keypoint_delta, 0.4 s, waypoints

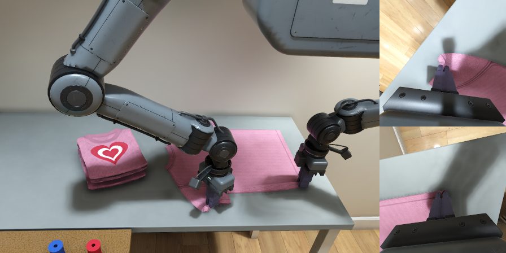R 399 682 699, 0 100 0, 7 0 -100, 4. L 107 681 606, 0 100 0, -60 0 80, 3. Base. Camera 1476, 4 57 82, 100 -6 0

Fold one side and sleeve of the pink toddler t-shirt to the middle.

R500503501501500495500500504 L499502500503499497498499504 B500500500
